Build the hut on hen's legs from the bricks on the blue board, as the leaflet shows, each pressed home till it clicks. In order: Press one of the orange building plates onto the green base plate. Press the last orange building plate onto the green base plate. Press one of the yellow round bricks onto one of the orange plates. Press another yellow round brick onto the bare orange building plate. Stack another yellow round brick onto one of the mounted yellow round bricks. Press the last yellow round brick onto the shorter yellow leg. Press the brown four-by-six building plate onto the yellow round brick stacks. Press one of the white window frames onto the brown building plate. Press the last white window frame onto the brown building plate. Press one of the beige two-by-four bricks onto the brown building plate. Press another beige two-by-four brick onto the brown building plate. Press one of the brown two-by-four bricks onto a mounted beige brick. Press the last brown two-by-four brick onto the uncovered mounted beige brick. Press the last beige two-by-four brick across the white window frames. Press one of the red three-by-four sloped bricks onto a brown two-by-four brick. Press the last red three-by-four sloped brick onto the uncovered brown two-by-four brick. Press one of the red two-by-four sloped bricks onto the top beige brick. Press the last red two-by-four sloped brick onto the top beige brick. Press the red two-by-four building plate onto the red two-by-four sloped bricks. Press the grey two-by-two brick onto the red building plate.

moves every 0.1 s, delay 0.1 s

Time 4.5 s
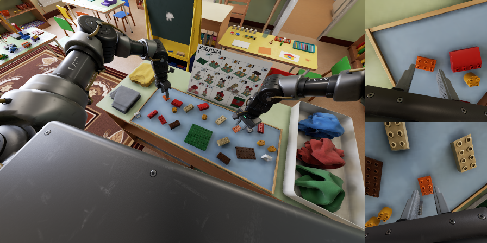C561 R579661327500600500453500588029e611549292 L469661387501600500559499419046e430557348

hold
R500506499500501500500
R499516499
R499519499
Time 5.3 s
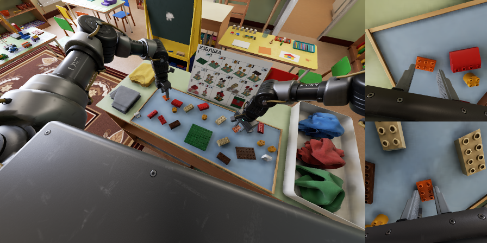C561 R579667327500600500454500589029e610554292 L469661387501600500559499419046e430557348

R500502499
R500503499
hold
R500503498500500500474
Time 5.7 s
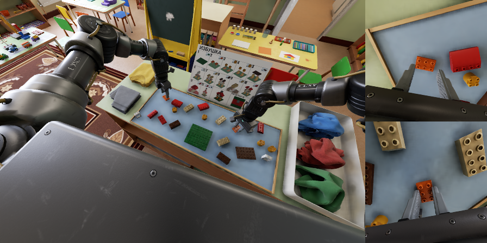C561 R579668327500600500454500589026e610555293 L470661387501600500559499419046e431557348

hold
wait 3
R500501498
R499497498
R498490498
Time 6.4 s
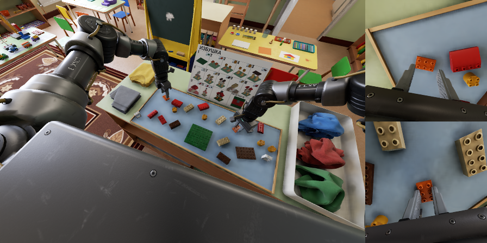C561 R579668327500600500454500589024e610555293 L470661387501600500559499419046e431557348

R490483496500497500500
R478479491500492500500
R464480486500487500500
R452483482500483500500
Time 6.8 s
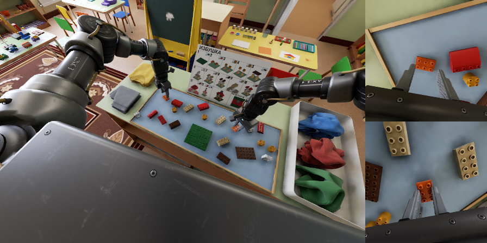C561 R575661326500600500450500586024e609550293 L469661387501600500559499419046e430557348

R444489481499480500500
R441495479499479500500
R441500479500478500500
R441504478500478500500
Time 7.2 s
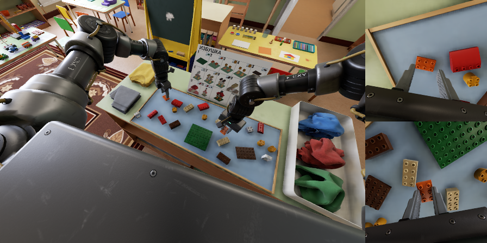C561 R556656319500600500431500572024e596546299 L469661387501600500559499419046e430557348

R448509480500481500500
R457514484500485500500
R472515490500490500500
R485513494500495500500
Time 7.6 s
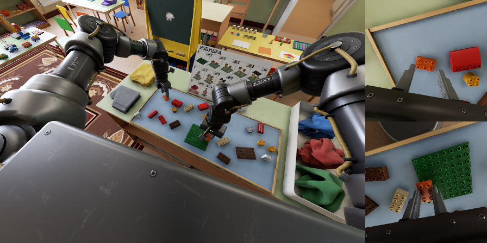C561 R534658311500600500413500549024e577550305 L470661387501600500559499419046e431557348

R496507497
hold
R500501499
hold
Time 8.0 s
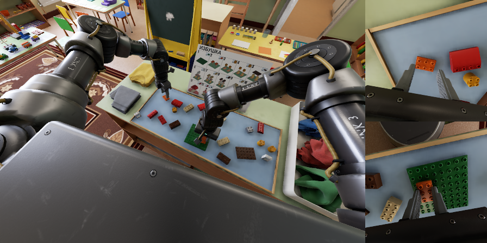C561 R528663309501600500410500543024e573553305 L470661387501600500559499419046e430557348

hold
R500504499
R500507500500501500500
R499507500
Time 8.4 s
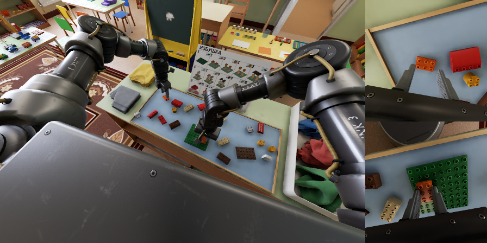C561 R528663309501600500410500543024e573553305 L470661387501600500559499419046e431557348

R499506500
R500503500500499500500
R500502500500498500500
R501502499500501501500
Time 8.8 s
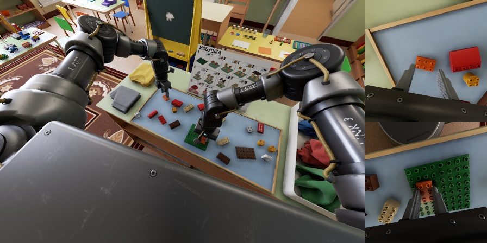C561 R528665310501600500410501543024e573555306 L470661387501600500559499419046e431557348

R501502498500504501500e503501500
R500502497500502500500
R498502497500499499500
R498505498
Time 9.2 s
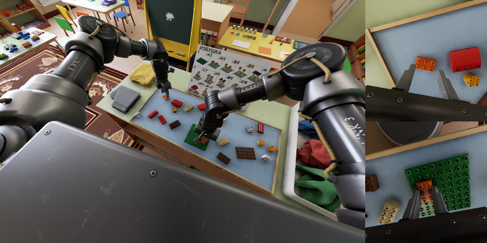C561 R528665310500600500411500545024e573554305 L470661387501600500559499419046e431557348

R500508499
R501510499
R501511499
R501510499
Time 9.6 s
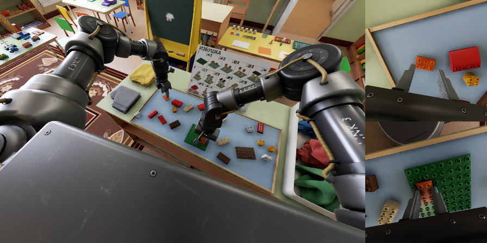C561 R528666310500600500410500544024e573555306 L470661387501600500559500419046e431558348

R501510499500500500500
hold
hold
R500506499 L500512501500500501500
R500503499 L499521502
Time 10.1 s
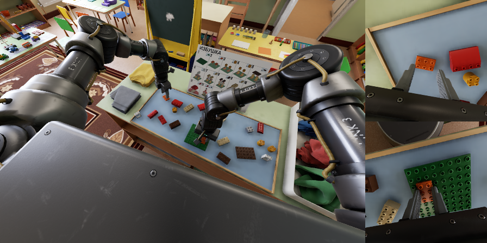C561 R528666310500600500410500544024e573555306 L470661387501600500559500419046e431558348

R500502499 L499519501
R500501499500500500512 L499510500
L499504498
R500500499 L499502498501500500495
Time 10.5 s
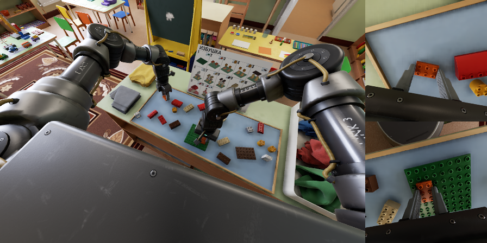C561 R528666309500600500410500544025e573555305 L470668388500600500559500419046e433562348

R499499499 L499502498
R499496499 L499503498500500500500
R501490499 L499504498
R504484499500503500500 L499504498500500500460
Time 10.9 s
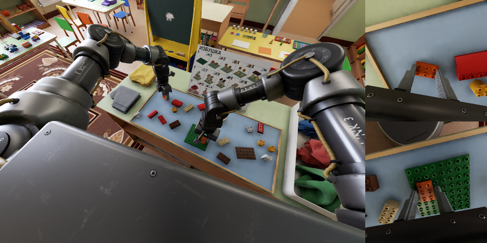C561 R528665310500600500410500544036e573555306 L470668388500600500559500419042e433563348

R515482497500511500500 L499504498500500500460
R528484495500519500493 L499504498500500500490
R543486493500528500500 L499503498500500500490
R554489492500536500500 L499501498500500500490
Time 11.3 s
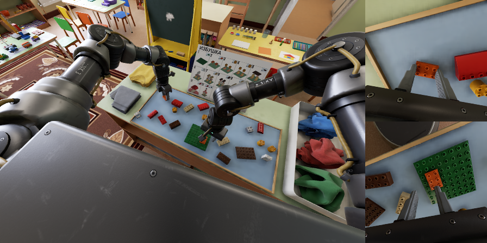C561 R536657309500600500420500561035e580549304 L470668388500600500559500419041e433563348

R560491491500540500500 L500494498
R559493490499540500500 L502485495500502500500
R559494490499540500500 L506478486500506500500
R559495489500540499500e557506464 L512476475500510500500
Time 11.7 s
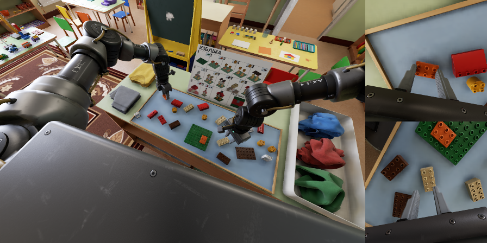C561 R561653305499600500467500594029e605546295 L470664386500600500557500418041e432561347

R559496490500540499500 L520480464500514500500
R560497490500540500500 L526486456499518501500
R559498490500540500500 L528491453499520501500e519489502
R558499490500540499500 L527495452500521500500
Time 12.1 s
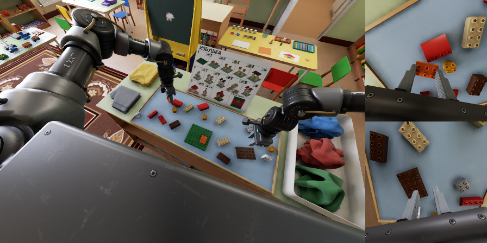C561 R586651301499600500525500597029e628547278 L480656371500600500537500407041e430554348

R558501491500539499500e531511459 L527498452500520500500
R557504491500538499500e529514459 L528500452499520500500
R549510491500533500500 L528500452499521500500
R537513493500525500500 L529501452500521500500
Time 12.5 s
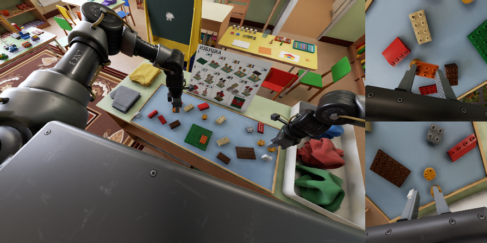C561 R611653298500600500573500568029e643551259 L492655352500600500509500400041e439551348

R520514496500515499500 L528506451500521500500
R507510499 L527506452499520500500
R500506499500501499500 L526507453499520500500e541507493
L527509454500520500500e544509490
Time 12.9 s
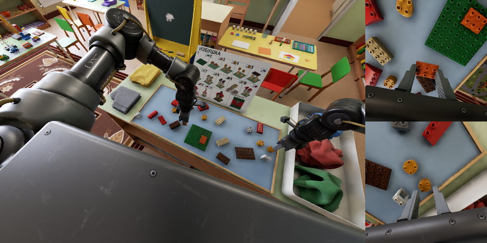C561 R619658296500600499585500553029e646554252 L504658332500600500478500402041e453553347

L523512461500516500500e537513490
L517515469500512500500e528515491
L509514481500508499500
R498500500 L503510493
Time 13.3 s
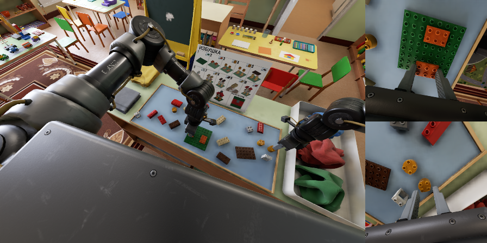C561 R618657297500600500585500553029e646554252 L512661317499600500457500410041e469556343

L499506498
hold
L499500499500500500500
hold
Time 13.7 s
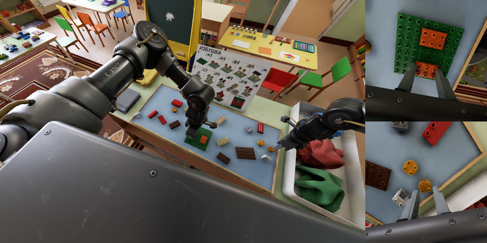C561 R619657297500600500585500553029e647554252 L513664316500600500456500410041e471559342

hold
L499503500
L499505500
L499506500
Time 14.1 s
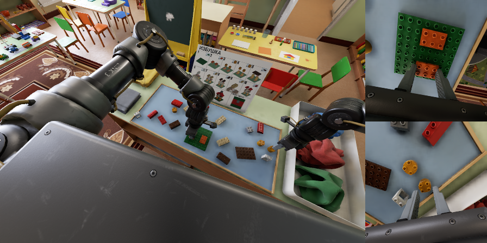C561 R619657297500600500585500553029e647554252 L513664317500600500456500410041e471559342

L499506499
L499503500500498500500
hold
L500501499500501500500
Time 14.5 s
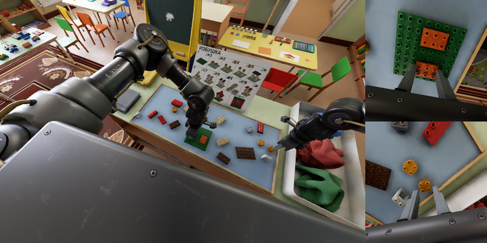C561 R619657297500600500585500553029e646554253 L513665317500600500457500410041e471560342

L500501497500504500500
L499501497500502500500
L497501498500499500500
L497504499
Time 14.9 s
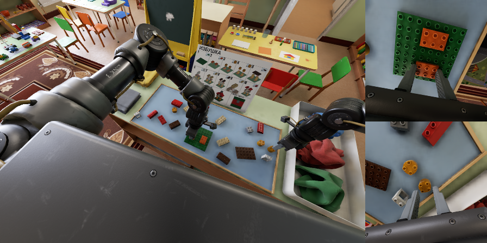C561 R619657297500600500585500553029e646554252 L513665316500600500455500411041e471560342

L498507500
L498509500
L498511500
L498509500
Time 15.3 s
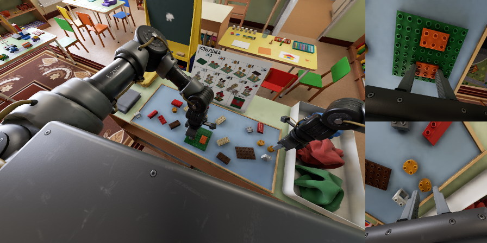C561 R619657297500600500585500553029e647554253 L513666317500600500456500410041e471561343

hold
hold
R498511500500498500500 L498505500
R497520500500496500500 L499502499
R497519499 L499501499
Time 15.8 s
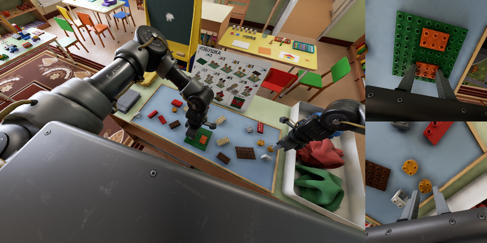C561 R618660297500600500584500555029e646555253 L513666317500600500456500410041e471561343

R498511499 L499501499500500500512
L499500499
R499502499501500500496 L499499499
R499502499 L499498500
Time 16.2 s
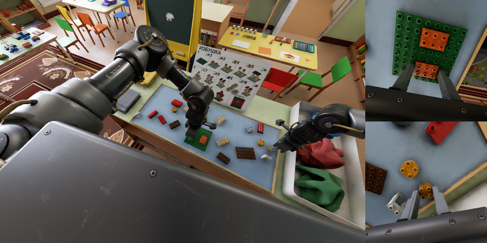C561 R618664297500600500583500556029e646558254 L513666316500600500456500410053e471561342

R499503499 L499496500
R499503499 L499491500
L497487502
R499503499500500500474 L491485512
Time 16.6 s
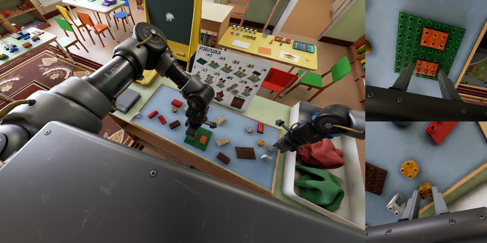C561 R618665297500600500583500556026e646559254 L513663317500600500456500410053e470560343

L485484523500501500477e477481508
R500502499 L477485535500503500500
R500500499 L471486544500504500500
R500492499 L469489548500504500500
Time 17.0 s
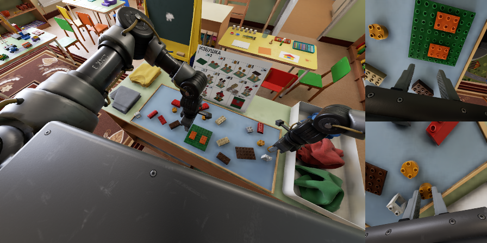C561 R618665297500600500583500556024e646559254 L507657326500600500454500411049e462552345

R498484500e497489507 L469491548500504500500
R491477501500499500500 L468494548500504500500
R481476502500497500500 L469498546500503500500
R465480504499494499500 L474505538500503500500
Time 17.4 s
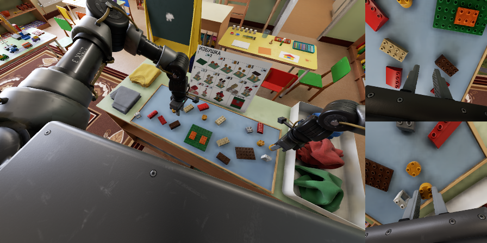C561 R616658297500600501582500557024e646555254 L493653349500600500448500414030e444547348

R450486507499492500500 L480511530
R441492509500491500500 L488512517501501500500
R438495510500490500500e465499548 L494510507e499515501
R437498509500490500500e460500549 L498505500
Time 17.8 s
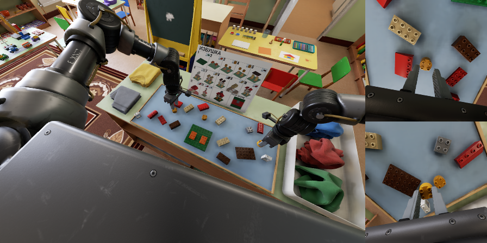C561 R595652300500600500575500566024e639552265 L486657360500600500446500416030e437549348

R437499508500490500500
R437501509500490500500
R436502509500489500500
R436504509500489500500
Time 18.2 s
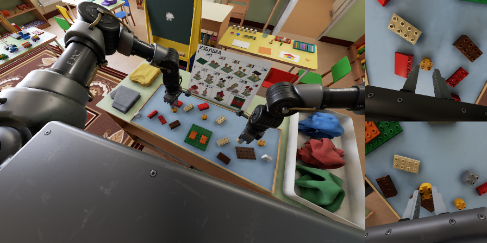C561 R569651305501600500564500577024e621552285 L486657360500600500446500416030e436550348

R437504510500490501500
R438505509500490501500e444508528
R439507508500490500500e443506523
R449510507501492500500
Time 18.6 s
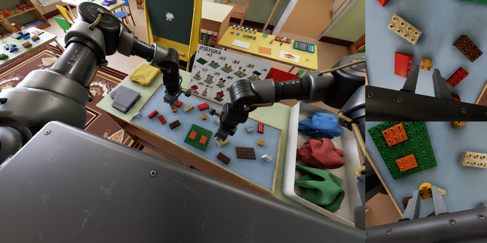C561 R543653309500600499551500586024e598555299 L486657360500600500446500416030e436551348

R460512505501494500500
R478510502500496500500
R491507501
R499504499
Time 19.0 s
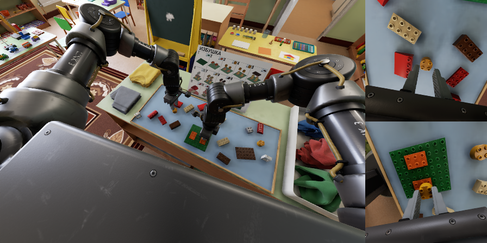C561 R529658311501600500544500590024e581559304 L486658360500600500446500416030e437551348

hold
hold
hold
hold
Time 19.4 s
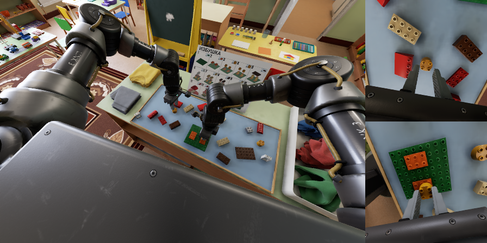C561 R528659311500600500544500590024e580560304 L486658360500600500446500416030e436551348

hold
R499504499
R498508500
R498509500
R499506499
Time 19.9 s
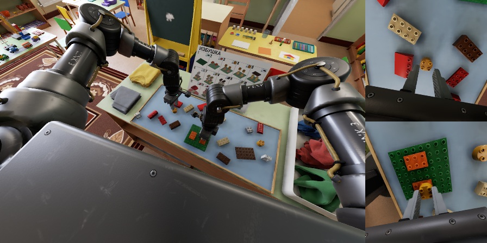C561 R528660311500600499544500590024e580561304 L486658360500600500446500416030e436551348

R499503499501499500500
R499501500501498500500
R500501499500500500500
R501501498500503500500
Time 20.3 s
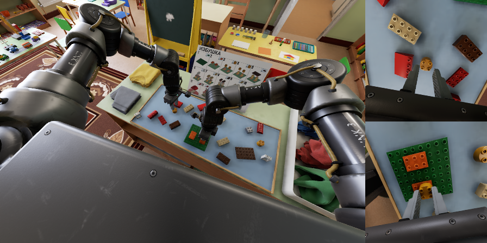C561 R528662312500600500543500590024e579562304 L486658360500600500446500416030e436551348

R500501497
R498501497500500500500
R498503497
R499506498
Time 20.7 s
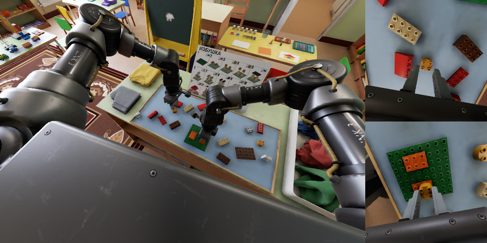C561 R528662311500600500545500589024e579562304 L486658360500600500446500416030e436551348

R500508498
R500509498
hold
hold
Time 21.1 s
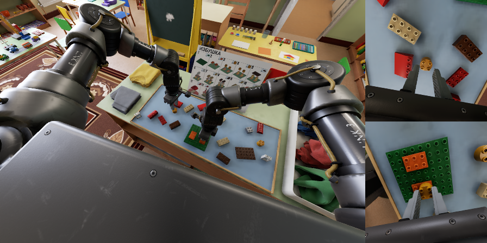C561 R528662312500600500545500589024e580563304 L486658360500600500446500416030e436551348

R500504499 L499512500
R500502499 L499521500
L498520499
R499501499500499500512 L499511499
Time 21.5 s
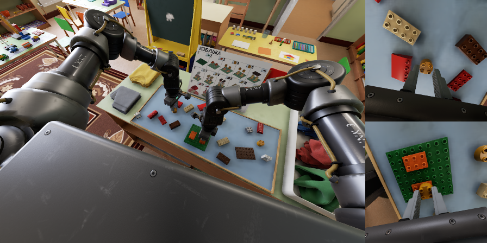C561 R528662311500600500545500589024e580563304 L486663360500600500446500416030e437554348

L499505498
R500500499500500500500 L500502499500500500496
R500498499 L500502499
R500496499 L500503499
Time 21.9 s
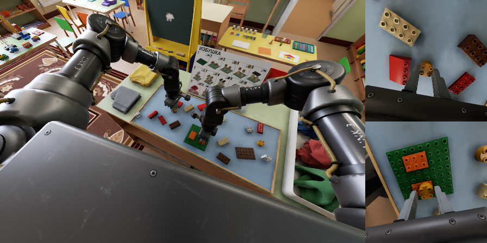C561 R528662311500600500545500590036e580563304 L486665360500600500446500416026e437557348

R501492498 L499503498
R504488498 L499503499500500500474
R515487498
R528489497500499500493
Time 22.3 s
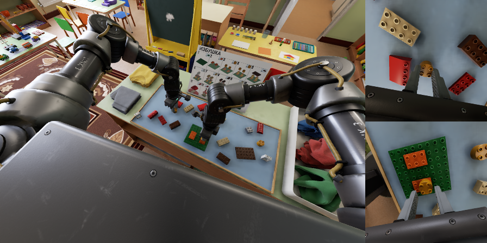C561 R529658311500600500545500590036e581560304 L486666361500600500446500416025e438557348

R543492496500498500500 L499502499
R554493495500498500500 L499500498
R560494494500498500500 L500495498
R559495493500497500500 L502488495
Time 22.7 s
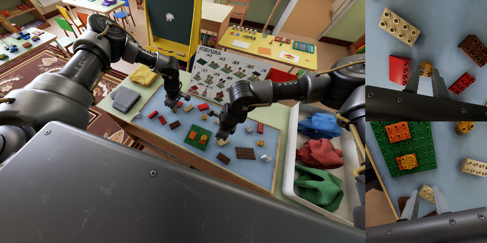C561 R549654310500600500542500591029e597556299 L486665360500600500446500416025e437557348

R559497492e548490471 L507482486500499500500
R560498492500498499500e545491469 L514480476500498500500
R559498493500497499500 L522482464500498501500
R560499494500497500500 L529486456500497500500
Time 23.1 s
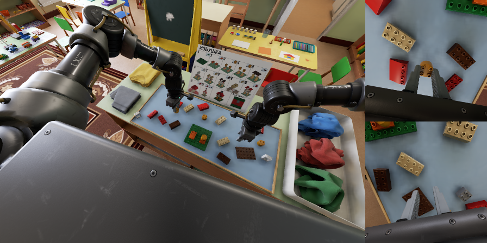C561 R571652308500600500540500592029e619551287 L489658355500600500447500415025e438552348

R560503493500498500500 L532492451500497500500e536501497
R557505493500498500500 L531496452500497500500e540503495
R549510494 L531500452500497500500e542505494
R536513496500499499500 L529504453499497500500
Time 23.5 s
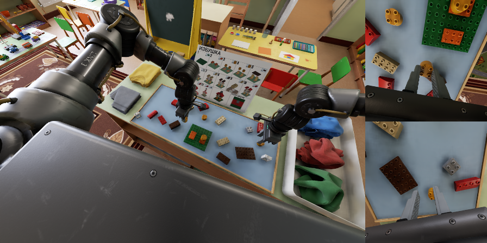C561 R598653305499600500536500593029e635550271 L503654334500600501452501413025e451551347

R520512498500499499500 L525508460
R507509499 L518510470500499500500
L509510482500499500500
R499501499 L503508492
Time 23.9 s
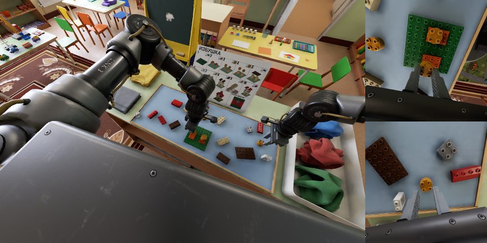C561 R606658304500600500535500594029e639552265 L513657319499600500454500411025e466555344

hold
L499502499
hold
hold
hold
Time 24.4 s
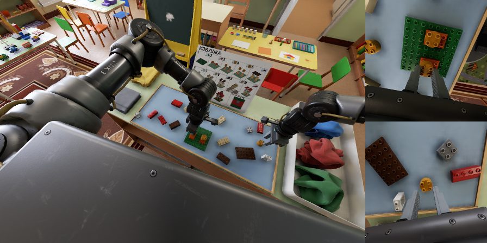C561 R607658304500600500535500594029e639553265 L514659318500600500454500411025e468557343

hold
hold
R498500500 L498500500
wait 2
L499501499
hold
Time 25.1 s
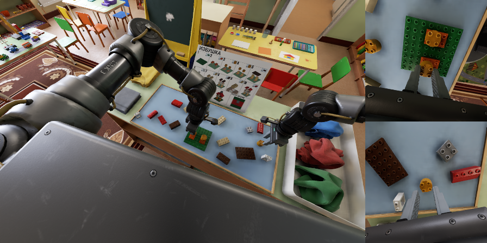C561 R606658305500600500535500594029e639553265 L514658319500600500454500411025e468557343

L499503499500499500500
L499506498
L499508498500498500500
L500507499
L500505500
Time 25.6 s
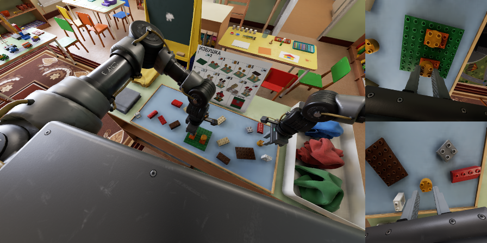C561 R606658305500600500535500594029e639553265 L513660318500600500455499410025e468559343

L499502501500498499500
L499501500501499499500
L500501498501503500500
L500501497
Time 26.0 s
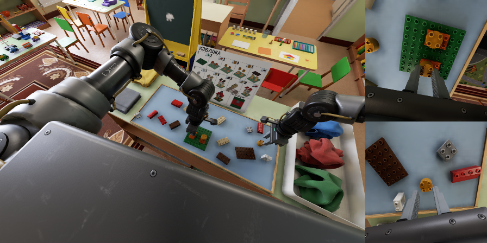C561 R606658305500600500535500594029e639553265 L514661319500600500457500410025e468560343

L498501497500501500500
L497502498500499500500
L498505499
L498507500
